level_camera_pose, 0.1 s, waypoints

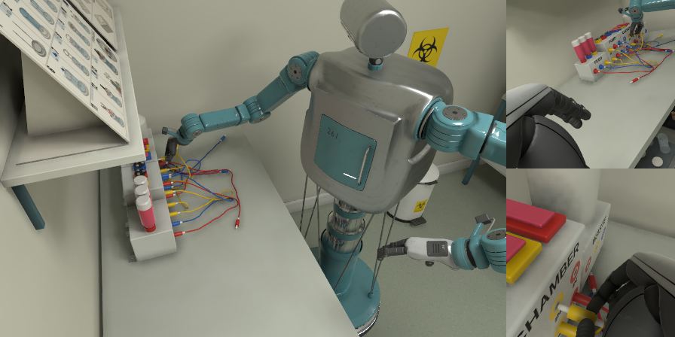R -342 882 1118, -42 84 -33, -29 22 93, 2, tips 18 34 106, 18 57 108, 7 45 63. L 367 727 537, -9 92 37, 98 15 -14, 96, tips 15 12 123, 21 -106 124, 4 -106 125. Base. Camera 978, 0 64 77, 100 0 0
R415721529458584467471522593002t500500500i500500500m500500500 L592682384491592537598515486096t500500500i500500500m500500500 B500500500

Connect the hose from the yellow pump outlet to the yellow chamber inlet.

R414721529458585469472521594000t502513493i503487492 L592682384491593537598515486096
